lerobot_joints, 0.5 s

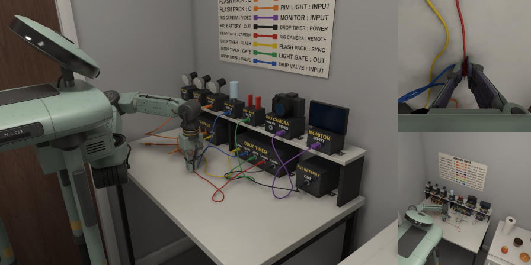R joints -72 110 74 132 -112 -92 -145, 560 24 20, 1 8 -100, -99 13 0, 10. Torso joints 573. Base. Camera -32 -965 630, 50 78 -37, 83 -56 -6
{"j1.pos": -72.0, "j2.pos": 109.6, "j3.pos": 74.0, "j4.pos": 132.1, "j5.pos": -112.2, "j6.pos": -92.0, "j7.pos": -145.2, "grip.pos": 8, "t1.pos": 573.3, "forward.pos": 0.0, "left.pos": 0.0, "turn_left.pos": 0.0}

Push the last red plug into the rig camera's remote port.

{"j1.pos": -69.8, "j2.pos": 112.0, "j3.pos": 64.8, "j4.pos": 128.5, "j5.pos": -119.5, "j6.pos": -97.7, "j7.pos": -139.3, "grip.pos": 0, "t1.pos": 573.4, "forward.pos": 0.0, "left.pos": 0.0, "turn_left.pos": 0.0}
